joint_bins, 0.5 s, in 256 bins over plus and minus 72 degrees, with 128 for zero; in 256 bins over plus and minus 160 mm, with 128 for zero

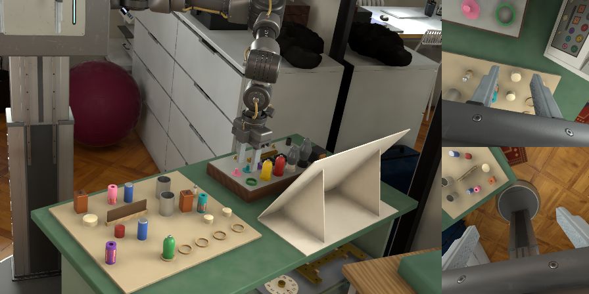R joints 130 11 -86 112 -84 41 -165, 383 -53 509, 0 0 -100, 0 -100 0, 110. L joints 93 66 -114 96 -68 -1 50, 451 511 150, 0 1 -100, 94 34 0, 45. Torso joints 894. Base. Camera 1734 -133 925, -82 35 -46, 34 93 12

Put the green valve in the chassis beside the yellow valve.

128 128 128 128 128 128 128 255 124 101 135 118 125 130 146 103 128 128 128 128
